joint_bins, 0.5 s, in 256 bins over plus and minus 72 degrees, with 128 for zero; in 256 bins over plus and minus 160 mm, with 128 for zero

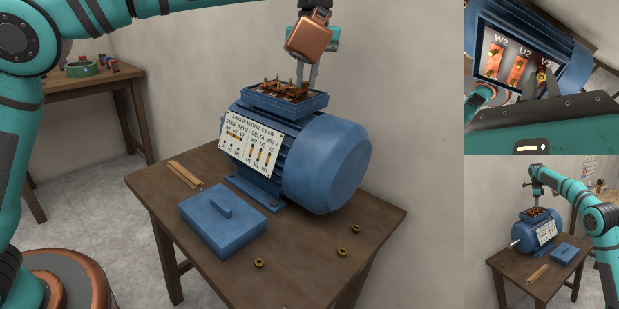R joints 11 24 61 0 95 116, 874 -165 311, 0 0 -100, 80 -61 0, 18. Base. Camera 415 -633 489, 41 75 -52, 88 -48 -1

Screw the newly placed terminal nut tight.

128 128 128 129 127 159 66 128 128 128
